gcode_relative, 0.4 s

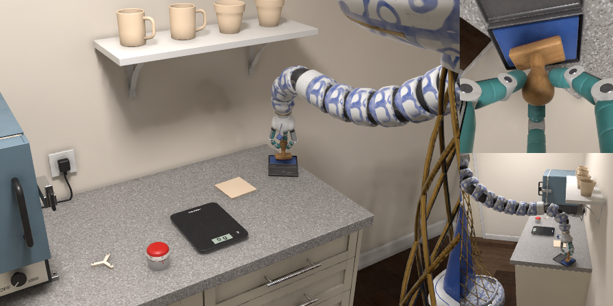R 918 -254 86, 23 -23 -95, 94 29 16, 25, tips 0 -19 146, 19 10 147, -18 10 146. Camera -514 823 933, 77 -45 -45, -51 -86 0

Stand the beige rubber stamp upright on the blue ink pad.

G91 G1 X0.2 Y-0.3 Z-8.5 A0.0 B0.0 C0.0 S9.9
M100 (index) -1.1 -0.2 -0.1
M100 (middle) -0.2 1.0 0.4
